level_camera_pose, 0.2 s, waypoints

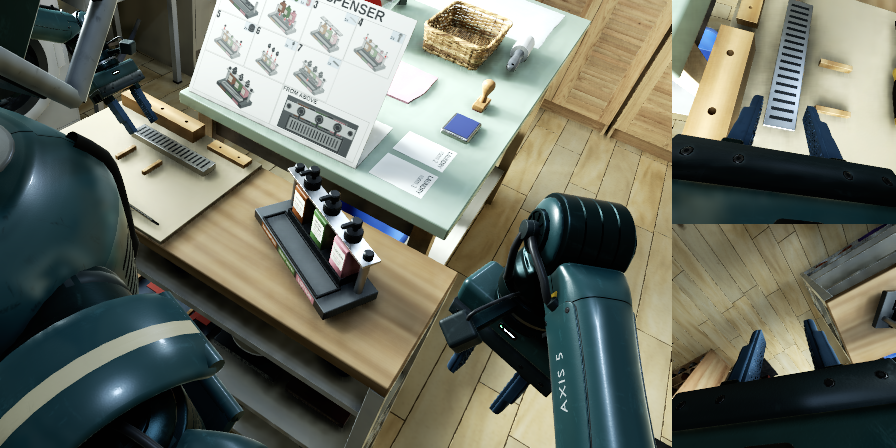R 225 460 279, 0 100 0, -66 0 75, 46. L -304 692 962, 61 71 -36, -52 1 -86, 48. Base. Camera 1536, 11 69 72, 99 -16 0
R556615320500600500434500575046 L424673491561571464448501414048 B500500500

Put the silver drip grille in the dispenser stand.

L424676491561571464448501414048
